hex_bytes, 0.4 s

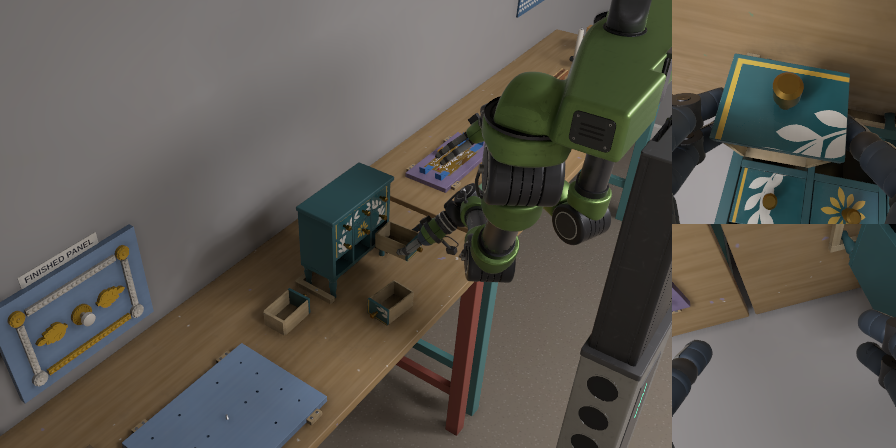R 308 1087 1748, -59 76 26, -60 -20 -77, 96, tips 0 -57 145, 12 55 147, -12 56 146. L 178 1255 1555, -48 73 48, -61 11 -78, 65, tips 0 40 145, 12 -41 146, -12 -43 146. Base. Camera 1375, -1 61 80, 100 2 0

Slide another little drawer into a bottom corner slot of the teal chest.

7FE7FD7F58008008003CE8008008008008008008008008006D280491E8008008009AB800800800800800800800800800800800800
